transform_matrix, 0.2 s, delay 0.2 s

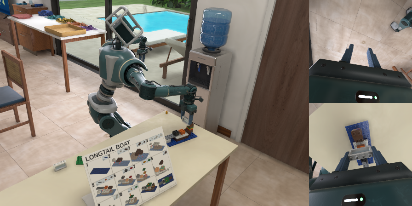R 294 -501 124, 0 0 -100, 11 -99 0, 63. L 450 520 156, -1 0 -100, -86 -51 0, 41. Base. Camera -566 -1661 967, 42 78 -46, 89 -45 6
right matrix: 0.994 0.113 0.002 0.294 0.113 -0.994 0.003 -0.501 0.003 -0.003 -1.000 0.124; gripper: 0.063
left matrix: 0.508 -0.861 -0.007 0.450 -0.861 -0.508 0.003 0.520 -0.006 0.005 -1.000 0.156; gripper: 0.041
base: 0.000 0.000 0.000

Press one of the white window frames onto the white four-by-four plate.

right matrix: 0.994 0.112 0.002 0.295 0.112 -0.994 0.003 -0.501 0.003 -0.003 -1.000 0.104; gripper: 0.044
